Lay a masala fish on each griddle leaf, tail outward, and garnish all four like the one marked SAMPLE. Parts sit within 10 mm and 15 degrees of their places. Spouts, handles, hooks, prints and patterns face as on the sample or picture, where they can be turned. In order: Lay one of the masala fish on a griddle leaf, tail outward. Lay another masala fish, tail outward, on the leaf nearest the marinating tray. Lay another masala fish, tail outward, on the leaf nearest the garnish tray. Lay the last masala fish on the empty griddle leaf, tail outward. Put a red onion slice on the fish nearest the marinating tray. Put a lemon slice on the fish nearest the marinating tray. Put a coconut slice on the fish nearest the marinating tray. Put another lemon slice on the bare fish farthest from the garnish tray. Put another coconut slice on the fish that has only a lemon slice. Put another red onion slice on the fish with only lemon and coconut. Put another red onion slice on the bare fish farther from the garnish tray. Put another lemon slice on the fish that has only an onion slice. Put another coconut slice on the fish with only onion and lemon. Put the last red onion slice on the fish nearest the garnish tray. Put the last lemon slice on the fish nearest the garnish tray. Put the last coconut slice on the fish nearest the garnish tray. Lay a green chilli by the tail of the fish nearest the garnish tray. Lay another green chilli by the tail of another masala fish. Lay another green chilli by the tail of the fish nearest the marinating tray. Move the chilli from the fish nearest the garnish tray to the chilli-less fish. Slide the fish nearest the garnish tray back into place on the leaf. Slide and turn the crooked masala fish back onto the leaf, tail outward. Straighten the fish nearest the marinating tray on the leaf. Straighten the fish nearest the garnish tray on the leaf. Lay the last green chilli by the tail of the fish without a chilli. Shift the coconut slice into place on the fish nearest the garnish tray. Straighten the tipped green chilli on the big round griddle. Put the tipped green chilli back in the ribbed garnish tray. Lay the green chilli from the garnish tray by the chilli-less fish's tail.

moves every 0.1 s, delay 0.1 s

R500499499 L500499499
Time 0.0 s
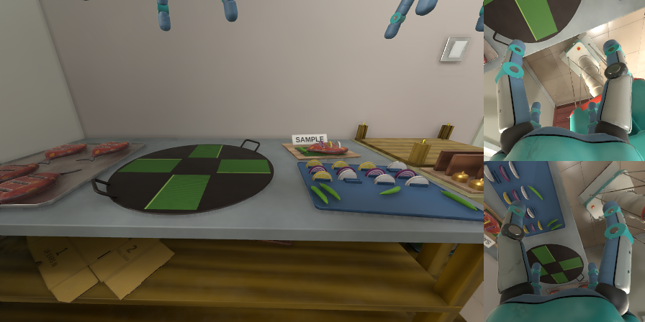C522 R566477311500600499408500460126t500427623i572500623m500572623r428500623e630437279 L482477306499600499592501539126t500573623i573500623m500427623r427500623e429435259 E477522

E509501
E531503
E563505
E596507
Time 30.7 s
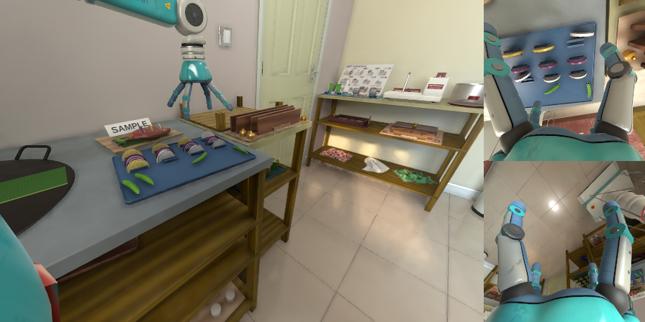C527 R610475205500600499423500564126t500427623i572500623m500572623r428500623e609436134 L471525378500600500528500596123t500568623i596500609m500432624r404500609e415458334 E540527

L499499500 B495458488
L498499499 B494458495
R498498499 B488458496
B476458497
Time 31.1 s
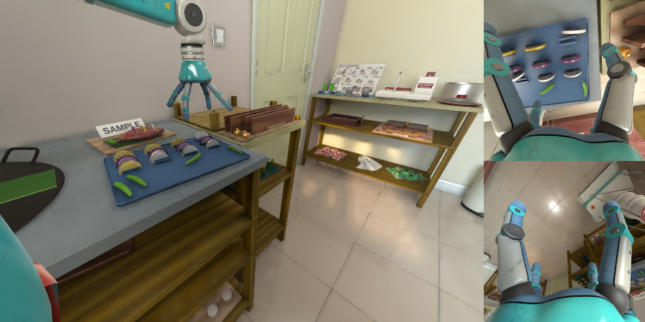C527 R610475205500600499423500564126t500427623i572500623m500572623r428500623e609435134 L471525378499600500528500596123t500568623i596500609m500432624r404500609e414458334 E540527

B463461488
B453462487
B445463490
B439465493
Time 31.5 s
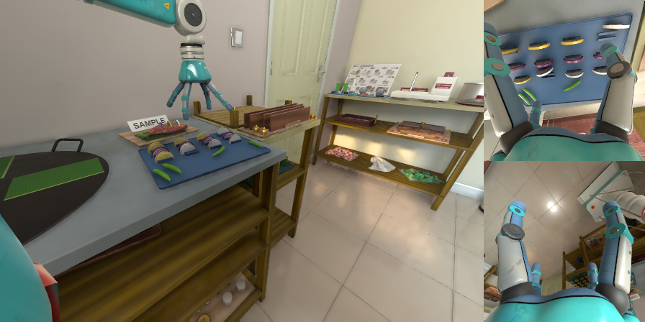C527 R610475205500600499423500564126t500427623i572500623m500572623r428500623e610435136 L471525378500600500528500596123t500568623i596500609m500432624r404500609e416458337 E540527

B436466494
L499498499 B435468494
B437470494
B443471493
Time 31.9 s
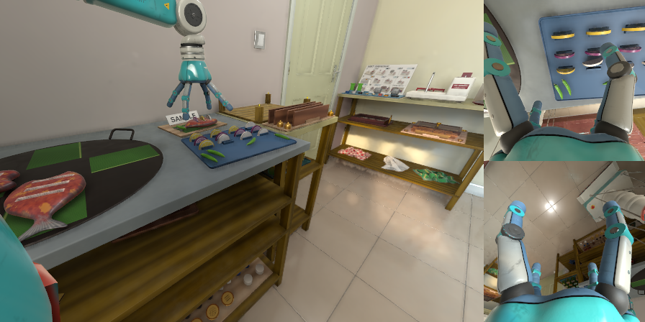C527 R610475205500600499423500564126t500427623i572500623m500572623r428500623e611435136 L471525378500600500528500596123t500568623i596500609m500432624r404500609e417458337 E540527

B452472490
B463473488
B475473485
B487473483
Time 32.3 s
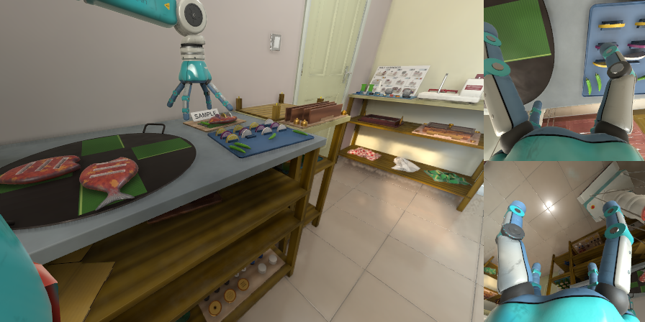C527 R610475205500600500423500564126t500427623i572500623m500572623r428500623e610436135 L471525378500600500528500596123t500568623i596500609m500432624r404500609e416458336 E540527

B494473489
B496473516
R498498500 L497498500500499500500 B495473543
R496497500 L494498499 B495474556
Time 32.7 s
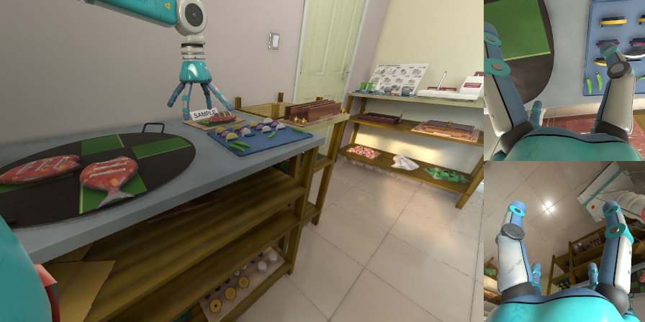C527 R610475205499600499423500564126t500427623i572500623m500572623r428500623e607435132 L471525378499600500528500596123t500568623i596500609m500432624r404500609e417458336 E540527

B495477557
L502500500 B495478564
B495479566
B495482554
